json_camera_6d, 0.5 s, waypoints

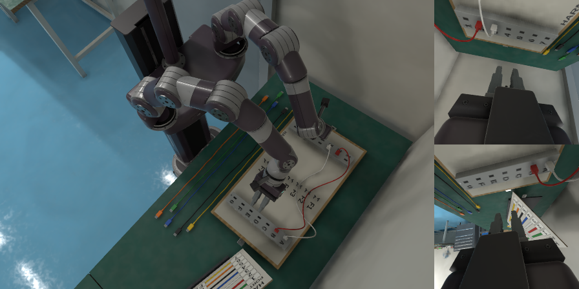R 140 206 1126, -29 76 59, 74 56 -36, 22. L 393 -68 1226, 48 -6 88, -75 -55 37, 22. Base. Camera 1305, -10 -42 -90
{"right": {"position": [0.140, 0.206, 1.126], "rotation": [0.604, -0.331, 0.726, 0.743, 0.563, -0.362], "gripper": 0.022}, "left": {"position": [0.393, -0.068, 1.226], "rotation": [-0.460, 0.831, 0.312, -0.749, -0.552, 0.366], "gripper": 0.022}, "base": [0.000, 0.000, 0.000]}

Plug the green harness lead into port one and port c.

{"right": {"position": [0.145, 0.212, 1.127], "rotation": [0.601, -0.333, 0.726, 0.744, 0.565, -0.357], "gripper": 0.022}, "left": {"position": [0.399, -0.063, 1.227], "rotation": [-0.462, 0.830, 0.313, -0.750, -0.554, 0.362], "gripper": 0.022}, "base": [-0.015, 0.000, 0.000]}
